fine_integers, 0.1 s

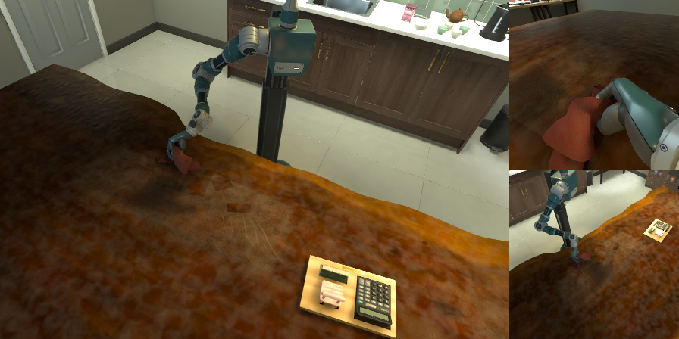R 378 -502 786, 61 -10 -79, -15 -99 1, 3, tips -3 37 121, 24 49 125, 8 60 128, -10 43 56, -22 42 51. Base. Camera 1473 -247 1840, -70 8 -71, 4 100 7
37797,-50169,78581,29077,-2147,9981,254,-311,3682,12111,2441,4868,12520,837,6003,12818,-1004,4275,5581,-2194,4185,5058,0,0,0

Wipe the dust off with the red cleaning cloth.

40688,-44793,78350,29723,99,10159,0,1996,8163,9755,1563,2617,11297,402,3057,11078,-1049,4214,5643,-2130,4105,5137,-2,-6,-1
